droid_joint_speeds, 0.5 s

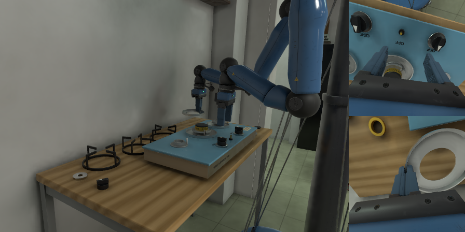R joints 11 17 87 0 -104 1, 529 -306 121, 0 -1 -100, 21 98 0, 4. L joints -31 -13 128 0 -114 21, 308 79 157, 2 -2 -100, 16 99 -2, 77. Torso joints 775. Base. Camera 143 1095 394, 35 -91 -22, -93 -36 2

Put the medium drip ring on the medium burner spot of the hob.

[-0.65, -0.13, 0.36, 0.00, -0.22, 0.65, 1.00, 1.08, 0.11, 0.00, 0.00, 0.00, -0.91, 0.00, 0.000, 0.000, 0.000, 0.000]
